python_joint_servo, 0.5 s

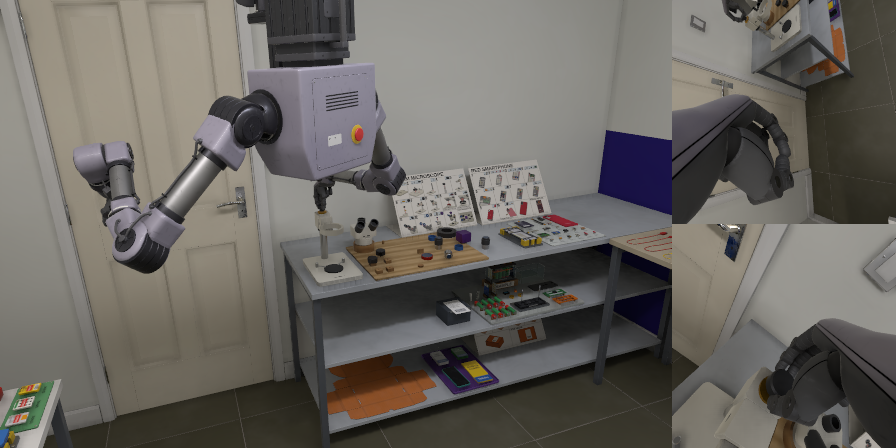R joints -1 36 93 16 -61 36, 477 -527 1038, 0 1 -100, 87 -49 -1, 28, tips 14 25 124, 22 68 125, 5 69 125, -11 40 58, -27 39 53. L joints 11 43 126 65 -96 -61, 459 350 1212, 34 25 -90, -10 97 23, 0, tips 15 -40 108, 21 -51 109, 5 -44 68, -12 -41 61, -27 -38 55. Torso joints 762. Base. Camera -845 939 1639, 61 -72 -33, -77 -63 -5
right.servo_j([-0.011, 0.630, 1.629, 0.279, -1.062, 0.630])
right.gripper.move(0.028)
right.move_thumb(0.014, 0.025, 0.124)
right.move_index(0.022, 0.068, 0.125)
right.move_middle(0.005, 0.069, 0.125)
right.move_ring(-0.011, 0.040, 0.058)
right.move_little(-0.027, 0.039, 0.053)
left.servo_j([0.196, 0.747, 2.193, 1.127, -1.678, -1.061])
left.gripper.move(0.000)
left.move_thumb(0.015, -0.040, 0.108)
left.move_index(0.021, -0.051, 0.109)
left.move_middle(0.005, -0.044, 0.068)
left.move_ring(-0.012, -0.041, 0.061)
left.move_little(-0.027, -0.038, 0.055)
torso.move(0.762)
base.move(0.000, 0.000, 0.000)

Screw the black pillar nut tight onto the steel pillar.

right.servo_j([0.207, 0.387, 1.442, -0.241, -1.469, 1.296])
right.gripper.move(0.014)
right.move_thumb(0.017, 0.047, 0.117)
right.move_index(0.021, 0.057, 0.122)
right.move_middle(0.005, 0.057, 0.121)
right.move_ring(-0.012, 0.043, 0.056)
right.move_little(-0.027, 0.040, 0.051)
left.move_thumb(0.016, -0.042, 0.107)
left.move_index(0.021, -0.049, 0.108)
left.move_middle(0.005, -0.044, 0.069)
left.move_ring(-0.011, -0.041, 0.061)
